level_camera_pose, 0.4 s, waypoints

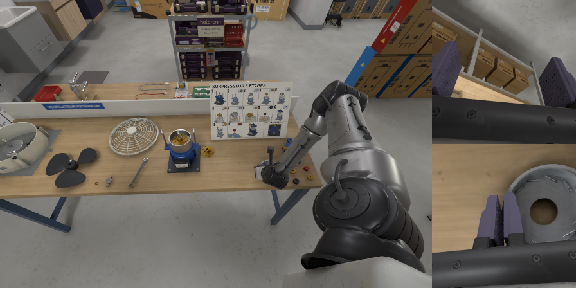R 213 765 446, -9 74 66, 99 0 13, 5. L -462 216 -50, 0 100 3, 88 -1 48, 94. Base. Head -62 52. Camera 805, 0 79 61, 100 0 0
R553691361491574566599500513005 L385554237500600503588499548094 B500500500 E500500

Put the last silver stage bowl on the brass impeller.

R533659364481574564596501528000
